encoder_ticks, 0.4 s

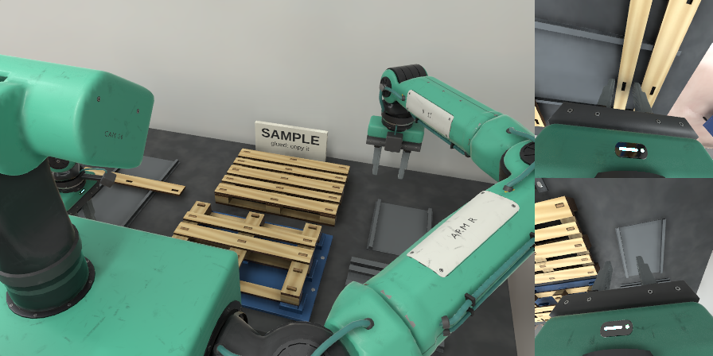R joints 106 39 -108 76 -76 85 34, 701 -298 129, 0 0 -100, 0 -100 0, 45. L joints 85 73 -94 126 84 -84 -37, 443 341 22, 0 0 -100, -100 1 0, 34. Torso joints 549. Base. Camera -162 -291 731, 76 24 -60, 30 -96 -1
3252,2496,815,2913,1181,3017,2438,45,3019,2878,981,3485,3003,1093,1629,34,549,0,0,2048

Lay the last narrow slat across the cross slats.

3251,2496,815,2913,1181,3016,2438,45,3018,2879,981,3486,3003,1093,1634,0,549,0,0,2048
